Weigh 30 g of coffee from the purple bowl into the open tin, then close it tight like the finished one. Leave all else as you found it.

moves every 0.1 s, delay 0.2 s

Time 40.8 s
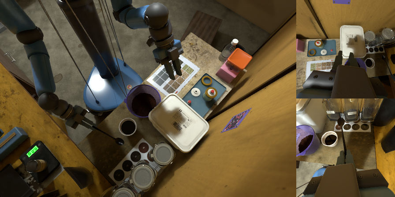C572 R438701279563570466452500412008e372649373 L530647320536577447417500445022e474649406

R500483500e500480500 L500484500e498479504
R500491500e500485499 L500490500e497484504
hold
hold
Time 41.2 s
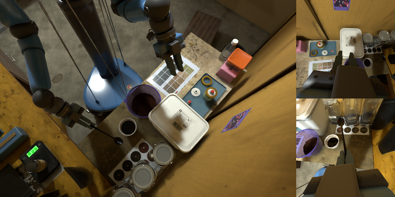C572 R438694279563570466452500412008e372641372 L530640320536577447417500445022e473641407

R500499500
hold
hold
R505496509502497503500
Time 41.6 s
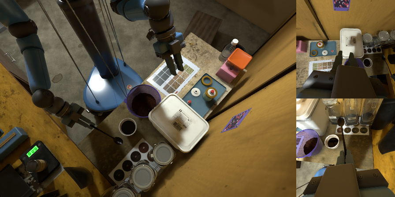C572 R438694279563570466452500412008e372641373 L530640320535577447417500445022e473641407

R511493518504494508500
R514491524506492512500
R516490528506491514500
R517489529506490515500 L500500500
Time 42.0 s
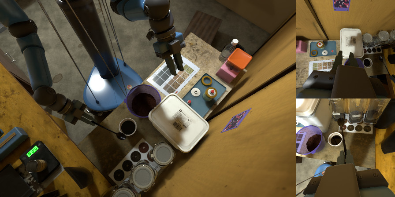C572 R442692286557578474459500409008e373641372 L530640320536577447417500445022e473641407

R517488529506490515500
R517488529505490515500
R517488529505490515500
R516488529504490515500
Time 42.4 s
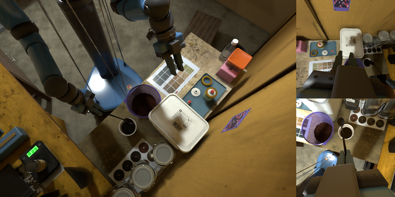C572 R449687298540591488473499404008e376640368 L530640320536577447417500445022e473641407

R516488529503490516500
R517488528503490516500
R516488527503490515500
R513489522502492513500
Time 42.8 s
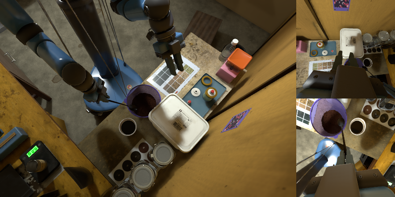C572 R457682311518598497488499401008e385639363 L530640320536577447417500445022e473641407

R509492516501494510500
R505495509
hold
hold
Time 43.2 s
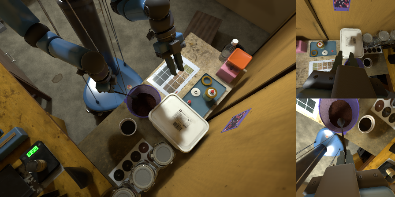C572 R461678319504600499497499400008e393637361 L530640320535577447417500445022e473641407

R499500500500500500500
R500500500
hold
hold
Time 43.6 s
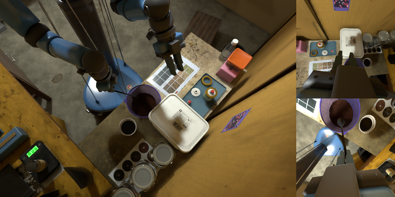C572 R461678319504600500497500400008e393637361 L530640320536577447417500445022e473641407

hold
R506511499500500506500
R512523499501500512500
R517531499501500515500
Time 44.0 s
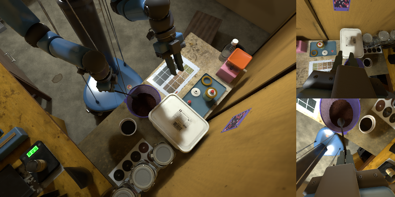C572 R462680318500600499497499400008e395637360 L530640320536577447417500445022e473641407

R519536498500500514500
R518538499
R516538500500500497500
R516536500500500485500
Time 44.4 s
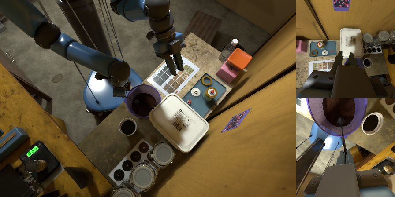C572 R470696318481598500497500400008e410630354 L531641320535577447417500445022e473641407

R516530500499500476500
R511521500499500472500
R504512500499500471500
R497504500499500471500
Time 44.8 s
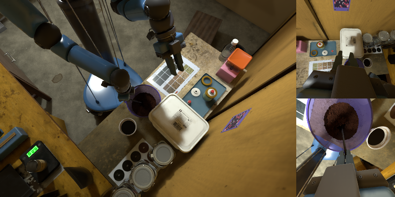C572 R476709318510599500498500400008e402634356 L530640320535577447417500445022e473641407

R492498501499500471500
R488496501499500472500
R486495501499500473500
R486494500499500477500
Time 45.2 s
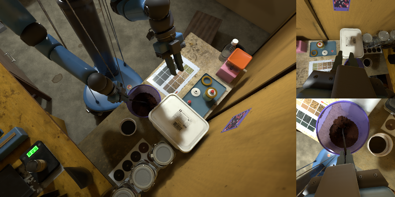C572 R473710318551586499498500400008e382640366 L530640320535577447417500445022e473641407

R487493500499501483500
R489495498500501490500
R491498496500502496500
R489499493500503499500
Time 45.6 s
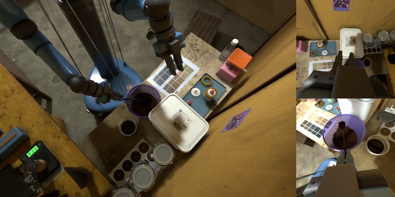C572 R467707318572570498497500400008e372641373 L530640320536577447417500445022e473641407

R486500489500504500500
R481500486500506500500
R477499483500507500500
R472499480500508500500
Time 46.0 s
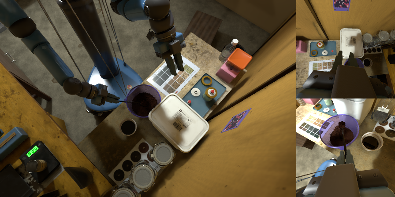C572 R461707313572569493491500400008e371641375 L530640320535577447417500445022e473641407

R467499477500510500500
R463499474500511501500
R458500473500512501500
R453500472500514500500
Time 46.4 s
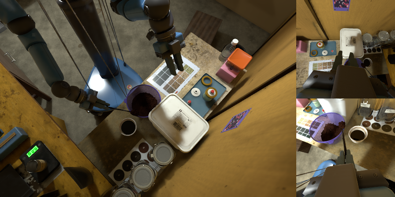C572 R447706303570569483477500403008e369640379 L530640320535577447417500445022e473641407

R448499470499515500500
R445499471499515501500
R443500473500516501500
R442500474500516500500
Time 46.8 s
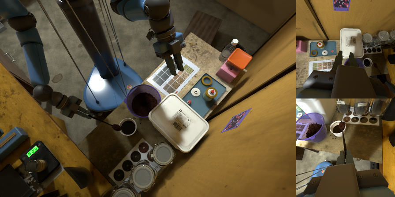C572 R425706290565569469457500410008e370640383 L530640320535577447417500445022e473641407

R442500476500516500500
R444500479500515501500
R448500482500514501500
R453500485500513500500
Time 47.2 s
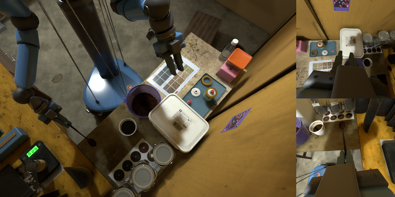C572 R400706280556569455437500422008e373640382 L530640320535577447417500445022e473641407

R456500488500512500500
R461500490500510501500
R466500492500509501500
R471500493500508500500
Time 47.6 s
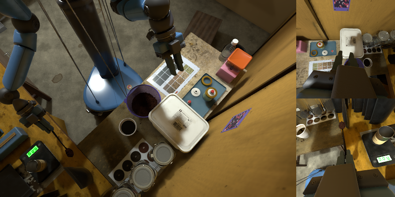C572 R380706274547569445424500435008e374640379 L530640320535577447417500445022e473641407

R476500495500506500500
R482500496500505500500
R487500497500504500500
R492500498
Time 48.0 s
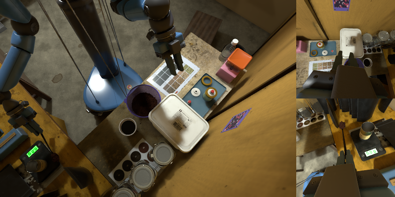C572 R370706272542569441418500442008e373641377 L530640320535577447417500445022e473641407

hold
hold
hold
hold
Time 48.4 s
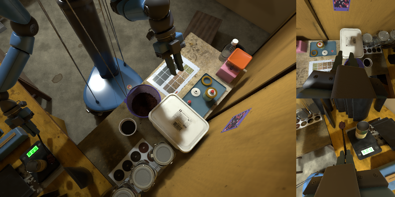C572 R367706271541569440417500444008e373641376 L530640320536577447417500445022e473641407

R499497502498502499500
R497494503496504498500
R495494503495504498500
R494495502496505497500
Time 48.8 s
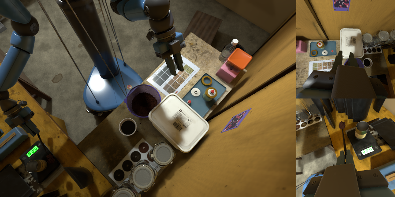C572 R367705272540567437416500446008e374640378 L530640320536577447417500445022e473641407

R490496501497506498500
R485498499497507499500
R482500497498509499500
R480501497499509500500
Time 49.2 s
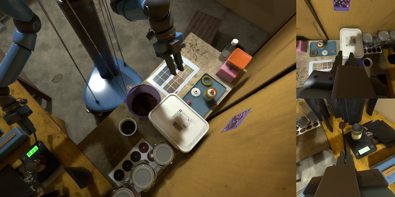C572 R362703272536562430411500454008e375640380 L530640320535577447417500445022e473641407

R482500497500508500500
R485499498500507500500
R490497498503504501500
R495494499506502502500
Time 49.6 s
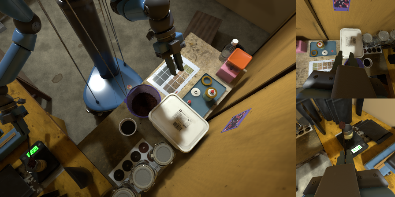C572 R355704271527562426406500465008e376640380 L530640320536577447417500445022e473641407

R499491498508501503500
R501489498510500504500
R501484496515500505500
R502480493519500506500
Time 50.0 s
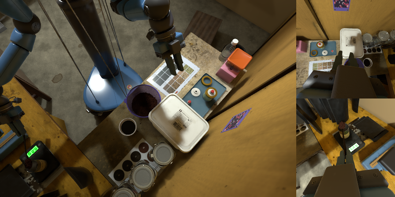C572 R354700270523571434406500467008e375640379 L530640320536577447417500445022e473641407

R503476489522500507500
R504473486525500508500
R506473482526500509500
R507475479526500509500
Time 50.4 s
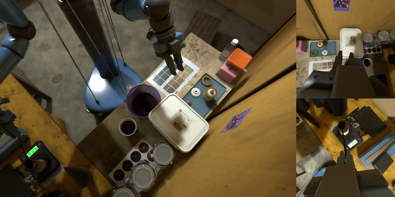C572 R355690266514591460406500467008e370640366 L530640321536577447417500445022e473641407

R508478476526500508500
R509480475524500508500
R509484478520500507500
R507488483516500505500
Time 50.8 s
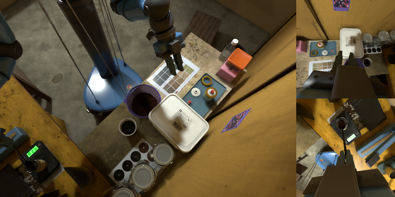C572 R358680256501600498405500467008e367632336 L530640320536577447417500445022e473641407

R504493491509500503500
hold
hold
hold
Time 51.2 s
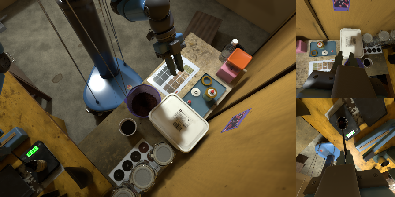C572 R360677251495599513405499468008e369625323 L530640320535577447417500445022e473641407

hold
hold
R500500499
hold
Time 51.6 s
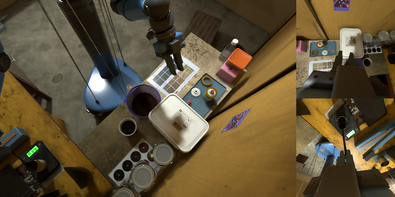C572 R360677251495599513405500467008e368625323 L530640320536577447417500445022e473641407

hold
hold
hold
hold
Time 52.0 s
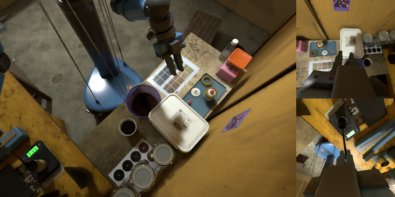C572 R360677251495599513405500467008e368625323 L530640320536577447417500445022e473641407

R500500500
hold
R500500501
R497501509493500497500
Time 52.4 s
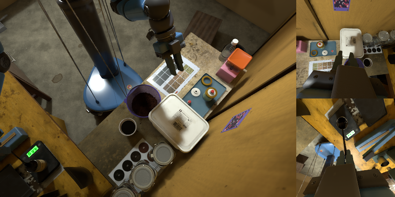C572 R360677251495599513405500467008e368625323 L530640320536577447417500445022e473641407

R494502518483499494500
R495504526479497491500
R500505529479495490500
R509508525483491490500
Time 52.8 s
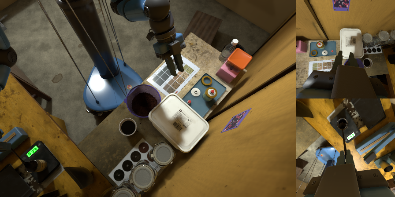C572 R358678257504600492406501465008e367634340 L530640320535577447417500445022e473641407

R518511518489488491500
R522513514493486492500
R524514513493486492500
R525514514493486491500
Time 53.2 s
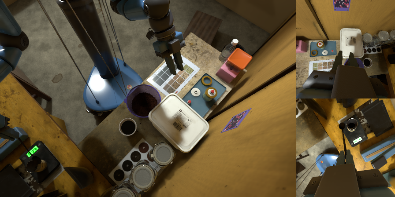C572 R365683267520595475414506450008e369639359 L530640321536577447417500445022e473640407

R525514515492487490500
R527514516491488490500
R529515516491488490500
R532516514491489490500
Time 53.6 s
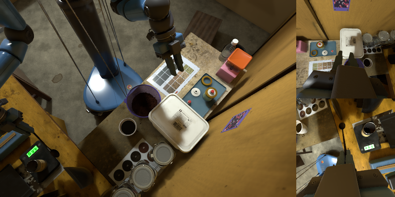C572 R376689273539587470427510433008e371640369 L530640320536577447417500445022e473641407

R535518513491490489500
R539520513490491488500
R543522512489492488500
R548524511489495488500
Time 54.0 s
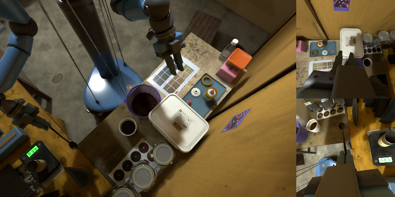C572 R394698280560573466442510419008e372641377 L530640320536577447417500445022e473641407

R551526509490497489500
R553528505491500491500
R553528500492503494500
R552528496494505497500
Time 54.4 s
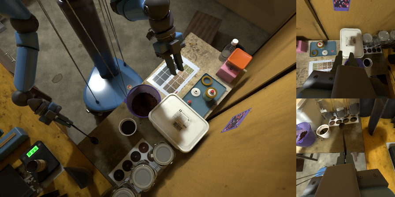C572 R414709283570559459445507416008e372640379 L530640321536577447417500445022e473641407

R550528493496507500500
R541527492498507502500
R531525493499505503500
R518523496
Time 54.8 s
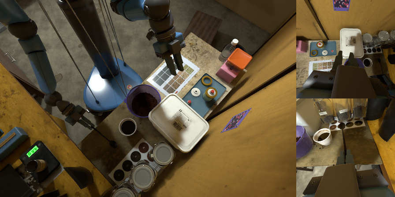C572 R435721281566555449438502422008e373641370 L530640320536577447417500445022e473641407

R507523499
R501519500500500500500
R500514500
R500511500
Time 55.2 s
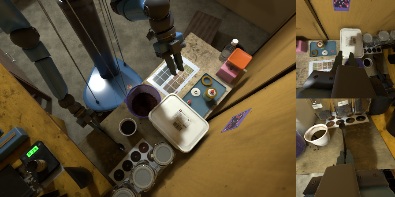C572 R439731280564556447436500423008e379639359 L530640320536577447417500445022e473641407

R500509500
R500505500
hold
hold
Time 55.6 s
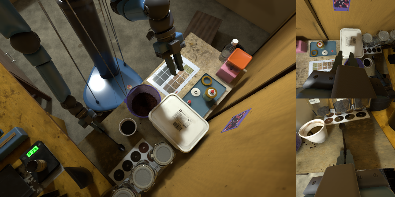C572 R439735280564556447436500423008e381638354 L530640320535577447417500445022e473641407

hold
hold
R500500500500500500511
hold
hold
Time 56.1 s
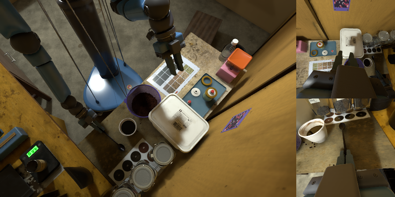C572 R439735280564556447436500423008e381638354 L530640320536577447417500445022e473641407

hold
hold
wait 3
R501500500501500501500
R502500499503500503500
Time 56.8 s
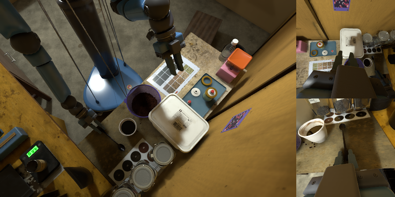C572 R439735280564556447436500423019e381638353 L530640320536577447417500445022e473641407

R503500499504500505500
R503500498504500505500
R502500498504500505500
R503499498505500506500
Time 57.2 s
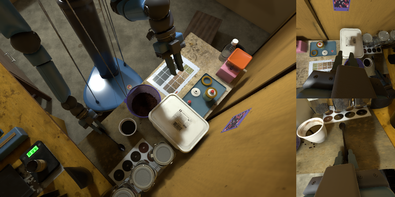C572 R440735279561561450436500423019e381638355 L530640320536577447417500445022e473641407

R502501498504500505500
R501503498503501503500
R500504500502500502500
R500502500
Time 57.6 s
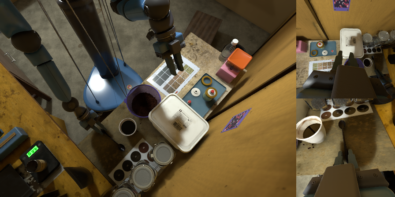C572 R441735278556568453436500423019e382638355 L530640320536577447417500445022e473640407

hold
hold
R500502500500500500481
hold
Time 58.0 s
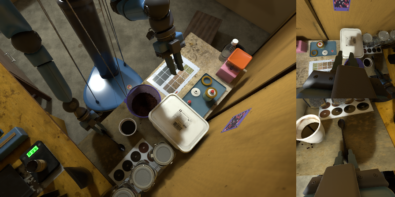C572 R441736278555569454436500423019e382638354 L530640321536577447417500445022e473640407

hold
hold
hold
hold
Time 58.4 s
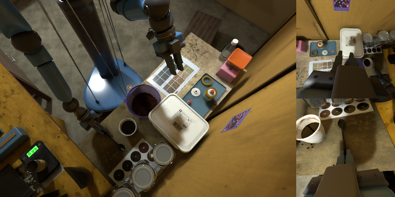C572 R441736278556569454436500423008e382638354 L530640321536577447417500445022e473640407

hold
hold
R501497500
R501491500
R500486499
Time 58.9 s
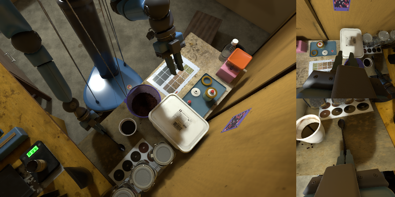C572 R441736278555569454436500423007e382638355 L530640321536577447417500445022e473641407

R499483501
R500479501
R500475502500498500500
R500470508500493500500
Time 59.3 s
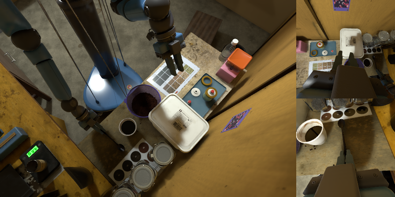C572 R441729278555570454436500423007e378640362 L530640320535577447417500445022e473641407

R500467514499488500500
R501466519498484502500
R504465523498481504500
R508466525499481506500
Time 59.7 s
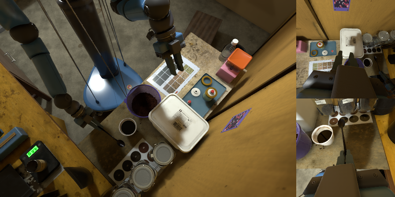C572 R441716282560570461446499416007e373641371 L530640320535577447417500445022e473641407

R510468526499481508500
R512469526500482510500
R514471525501483512500
R516473524501484514500
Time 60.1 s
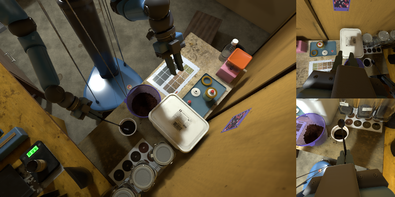C572 R444701293561576477473492404007e371641376 L530640320536577447417500445022e473641407

R518475523502485514500
R520476523503486514500
R522477522503486515500
R524479520503486515500
